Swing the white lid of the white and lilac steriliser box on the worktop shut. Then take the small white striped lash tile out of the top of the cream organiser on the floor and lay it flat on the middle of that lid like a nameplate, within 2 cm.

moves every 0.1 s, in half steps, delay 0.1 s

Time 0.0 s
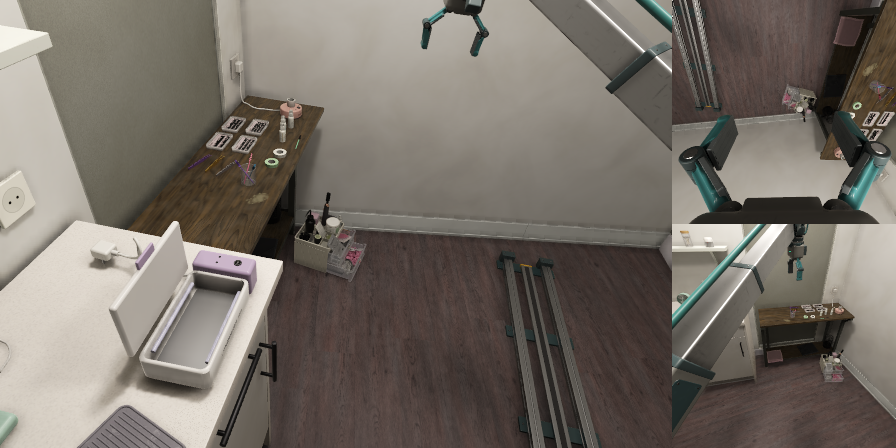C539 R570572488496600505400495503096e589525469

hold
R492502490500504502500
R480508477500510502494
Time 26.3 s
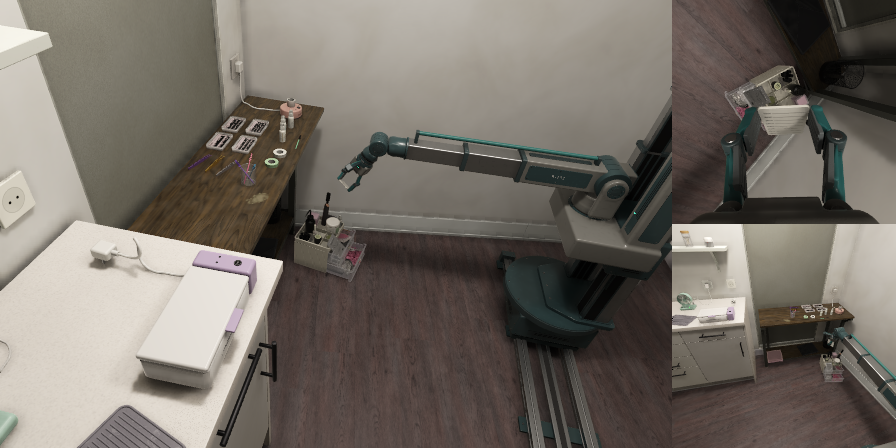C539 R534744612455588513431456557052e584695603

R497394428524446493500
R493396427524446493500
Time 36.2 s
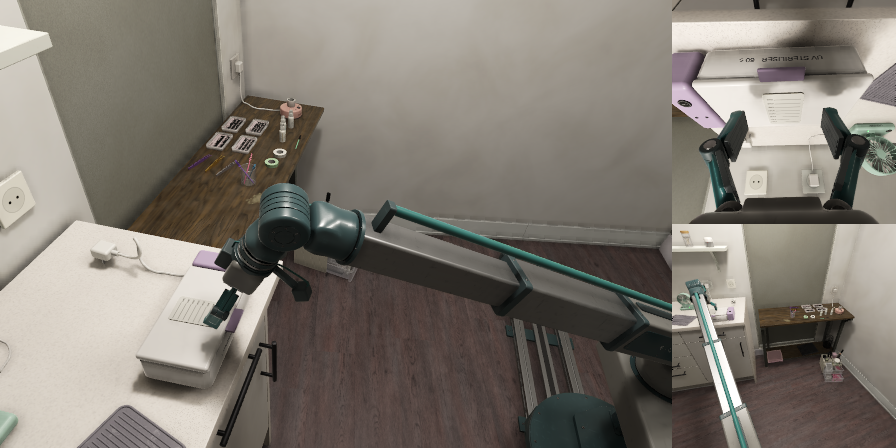C539 R471643369454589507485500401083e520602368

R557448492
R536468494
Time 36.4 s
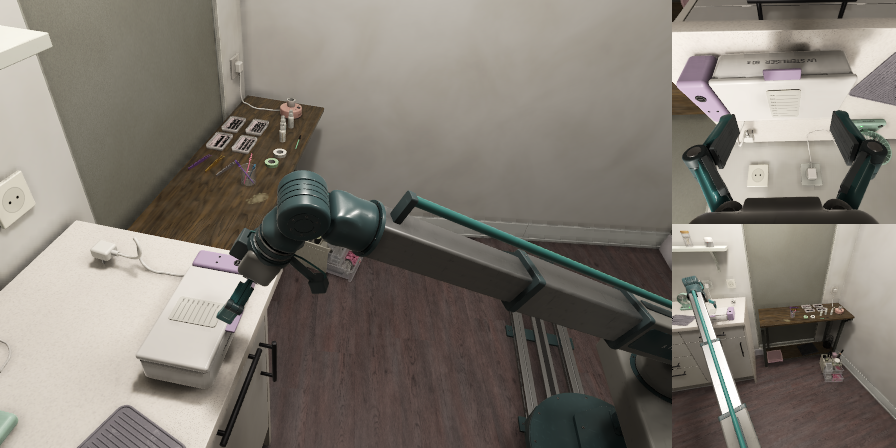C539 R477637368454588507485500401096e526597368

R519484496
hold
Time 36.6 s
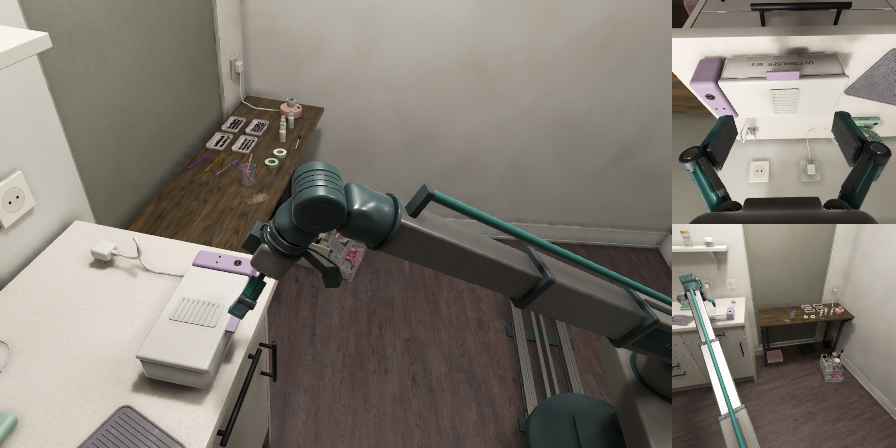C539 R481633367454588507485500401096e529594367

hold
hold
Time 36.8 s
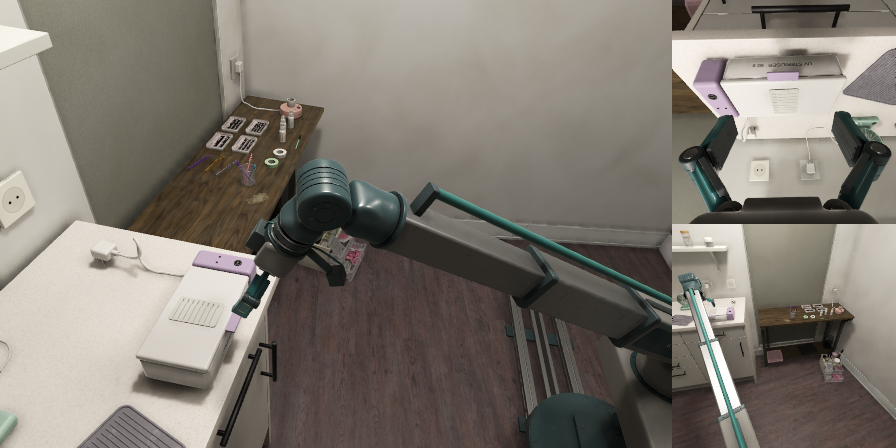C539 R482632367454589507485500401096e530593367

hold
hold
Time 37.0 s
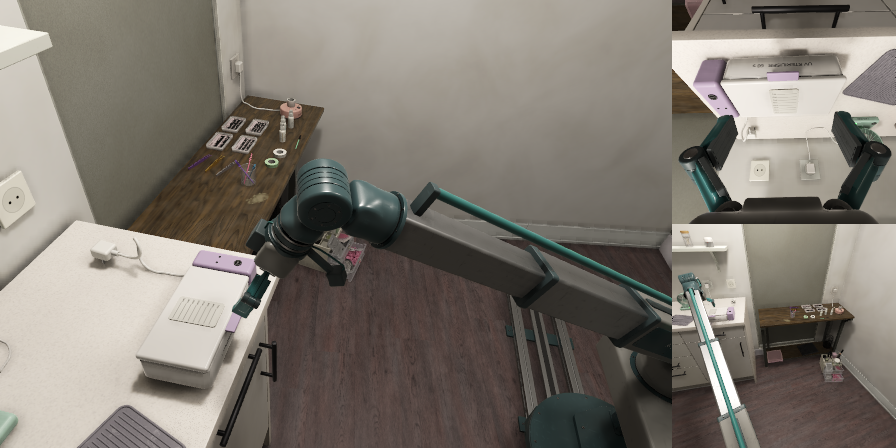C539 R482632367454589507485500401096e530593367

hold
hold
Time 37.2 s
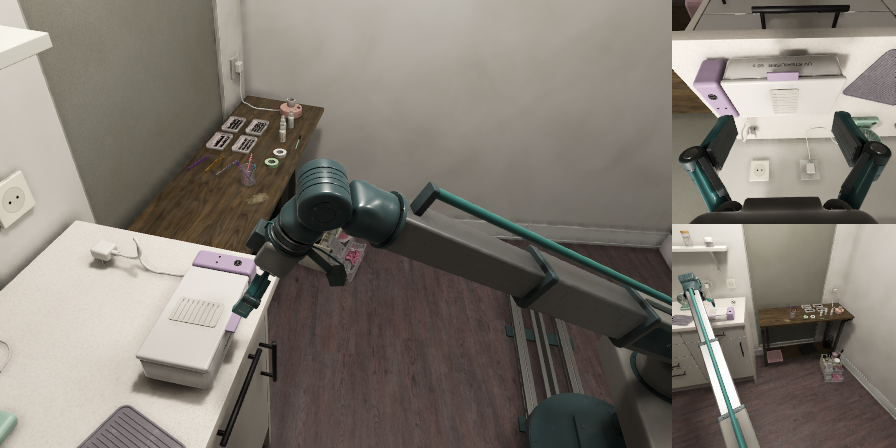C539 R482632367454589507485500401096e530593367

hold
hold
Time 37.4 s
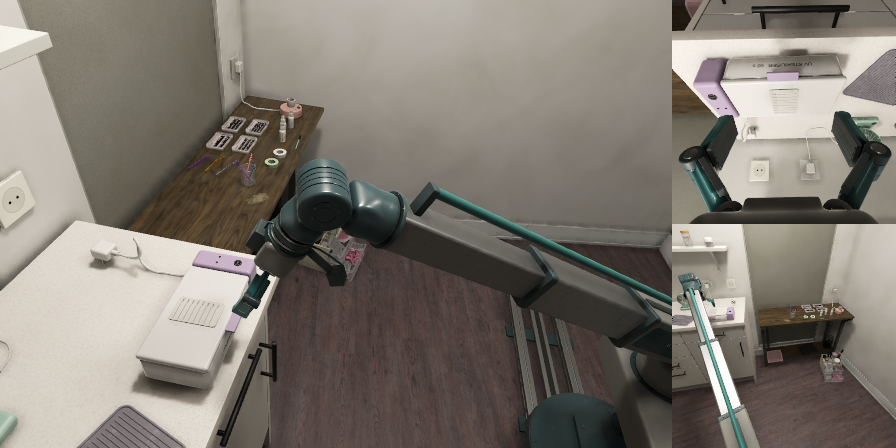C539 R482632367454589507485500401096e530593367

hold
hold
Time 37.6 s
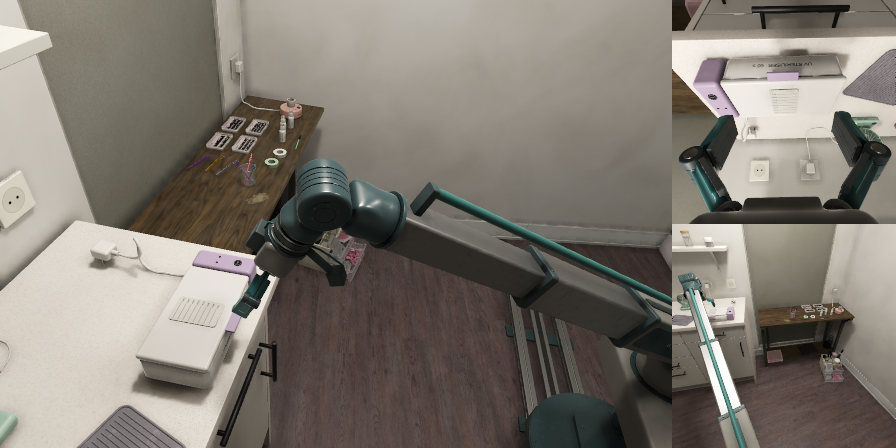C539 R482632367454589507485500401096e530593367

done
